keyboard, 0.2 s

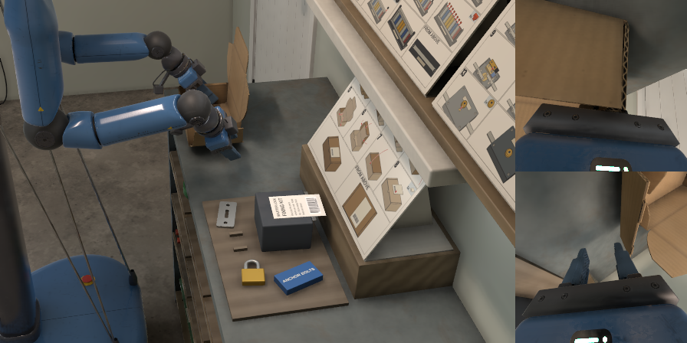R -29 1043 1548, 37 78 50, -18 -47 86, 45. L -95 1099 1877, 63 76 13, -20 0 98, 13. Base. Camera 1124, 2 59 81, 100 -3 0

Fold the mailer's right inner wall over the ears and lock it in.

R> a5 r4 w23 i1 e2 l3 L> x13
